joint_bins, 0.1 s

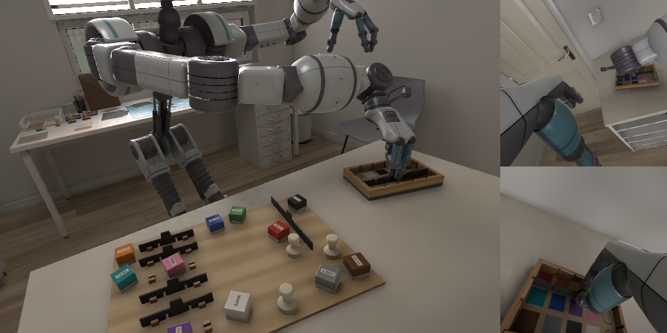R joints 112 -2 -96 66 46 -98 113, 859 155 43, 10 -6 -99, 71 -69 11, 0, tips 21 47 154, 24 70 155, 9 54 81. L joints 86 89 -32 128 82 -82 39, 564 423 323, 0 0 -100, -100 0 0, 119, tips 22 14 152, 30 -130 154, 6 -130 154. Torso joints 422. Camera 1090 -558 425, -67 59 -44, 70 71 -10

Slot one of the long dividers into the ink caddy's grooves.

129 129 129 130 128 127 127 6 128 126 128 128 130 128 128 128 130 128 128 128 128 128 128 128 255 128 128 128 128 128 128 128 128 128 128
